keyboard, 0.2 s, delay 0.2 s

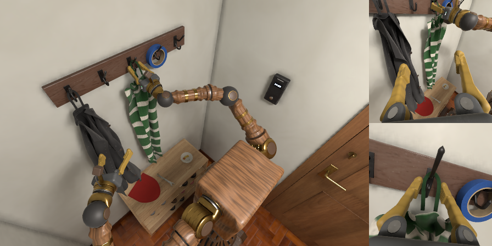R -217 519 725, -67 -26 69, 72 -1 70, 36. L -250 629 338, 1 13 99, 96 -29 3, 100. Camera 2155, 1 79 62, 100 -1 0

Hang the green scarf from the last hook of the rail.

R> d4 r4 s3 k5 q1 l6 x36
